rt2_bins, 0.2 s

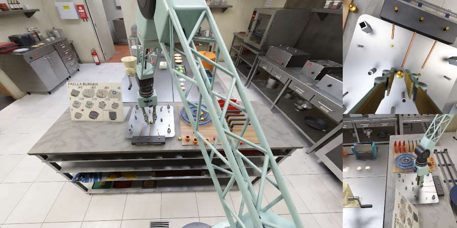R 747 343 51, 0 0 -100, -21 98 0, 32. Camera 64 208 726, 74 -2 -67, -3 -100 0

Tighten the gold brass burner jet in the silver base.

0 128 128 128 128 128 128 209
